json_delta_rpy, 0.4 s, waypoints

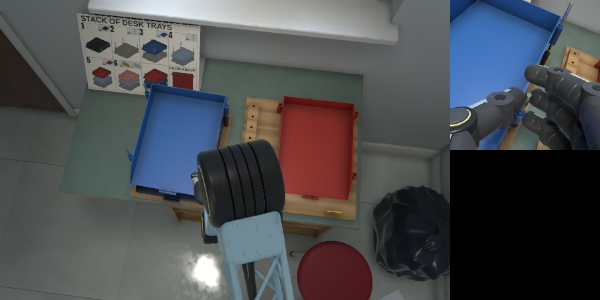R 669 279 244, 73 24 -63, 40 -91 11, 3, tips 0 -12 176, 30 8 176, 0 14 179, -30 8 176. Camera 283 157 1522, 33 7 -94, 21 -98 0

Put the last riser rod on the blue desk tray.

{"arm": {"position": {"x": 0.5, "y": 0.5, "z": -18.9}, "grip": 0.00, "thumb": {"thumb_x": 0.0, "thumb_y": 5.3, "thumb_z": -2.1}, "index": {"index_x": 0.0, "index_y": -0.2, "index_z": 0.2}, "middle": {"middle_x": 0.0, "middle_y": -9.7, "middle_z": -3.8}, "ring": {"ring_x": 0.0, "ring_y": -0.2, "ring_z": 0.2}}}
